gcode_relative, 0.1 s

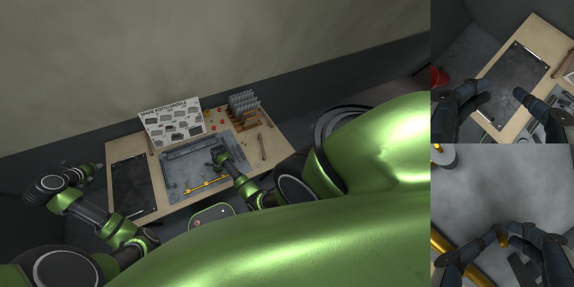R 399 -175 44, 27 -12 -95, 87 -40 30, 17, tips 0 -17 145, 12 17 146, -12 16 146. L 480 414 356, 32 30 -90, 57 -82 -6, 30, tips 0 24 146, 12 -23 147, -12 -23 147. Base. Camera 92 -24 1004, 44 -19 -88, -39 -92 0

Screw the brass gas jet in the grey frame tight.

T1 G91 G1 X-1.0 Y0.0 Z-0.1 A-0.1 B0.0 C11.3 S17.3
T2 G91 G1 X0.0 Y0.0 Z0.0 A0.0 B0.0 C0.0 S30.0
